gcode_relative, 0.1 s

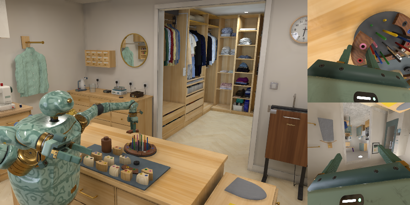R 401 -354 1296, 96 6 -29, -12 97 -21, 110. L 294 745 991, 0 1 -100, 60 -80 -1, 43. Base. Camera 767 -1069 1671, -16 96 -23, 99 17 1

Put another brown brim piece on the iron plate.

T2 G91 G1 X0.4 Y0.3 Z-4.7 A0.0 B0.0 C0.3 S31.4
